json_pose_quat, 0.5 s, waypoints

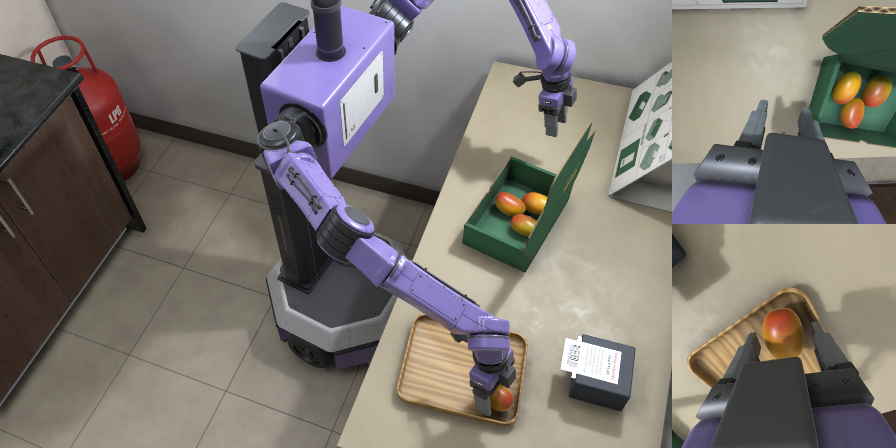R 673 -416 836, 19 -5 -98, -13 -99 3, 74. L 532 266 960, 19 -1 -98, -5 -100 0, 45. Base. Camera 786 -1059 2251, -36 49 -79, 86 51 -7
{"right": {"position": [0.673, -0.416, 0.836], "rotation": [0.020, 0.993, -0.064, 0.098], "gripper": 0.074}, "left": {"position": [0.532, 0.266, 0.960], "rotation": [0.001, 0.995, -0.026, 0.096], "gripper": 0.045}, "base": [0.000, 0.000, 0.000]}

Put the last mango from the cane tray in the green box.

{"right": {"gripper": 0.065}}
